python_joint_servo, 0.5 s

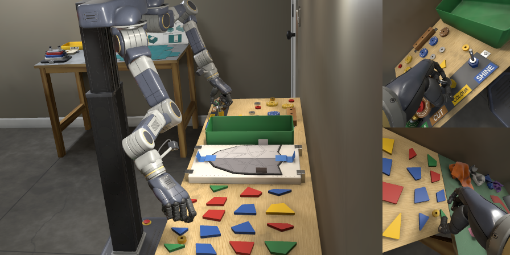R joints 55 45 43 58 2 -73 -59, 299 -718 73, 0 0 -100, 81 -58 0, 24, tips 16 20 106, 17 74 108, 6 44 74, -10 40 66, -22 39 60. L joints 71 85 -141 117 21 -31 76, 336 228 53, -17 -4 -99, -95 27 15, 13, tips 17 -27 107, 18 -66 108, 6 -45 64, -10 -43 56, -22 -42 51. Torso joints 649. Base. Camera 537 -1763 775, -16 91 -38, 99 14 -8
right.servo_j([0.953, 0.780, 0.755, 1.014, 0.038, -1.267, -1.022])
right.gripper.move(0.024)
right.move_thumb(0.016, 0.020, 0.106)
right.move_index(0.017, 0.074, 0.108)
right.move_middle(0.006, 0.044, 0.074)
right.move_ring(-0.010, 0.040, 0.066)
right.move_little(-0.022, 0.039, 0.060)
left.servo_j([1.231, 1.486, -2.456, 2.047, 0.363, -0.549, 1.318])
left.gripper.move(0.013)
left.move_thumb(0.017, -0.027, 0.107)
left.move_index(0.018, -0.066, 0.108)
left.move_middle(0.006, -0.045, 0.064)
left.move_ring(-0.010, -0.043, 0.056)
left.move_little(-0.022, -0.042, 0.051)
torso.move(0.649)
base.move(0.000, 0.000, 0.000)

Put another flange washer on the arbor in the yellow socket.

right.move_thumb(0.016, 0.019, 0.107)
right.move_little(-0.021, 0.039, 0.060)
left.servo_j([1.237, 1.450, -2.466, 2.022, 0.339, -0.549, 1.312])
left.gripper.move(0.000)
left.move_thumb(0.017, -0.029, 0.105)
left.move_index(0.018, -0.061, 0.106)
left.move_little(-0.021, -0.041, 0.052)
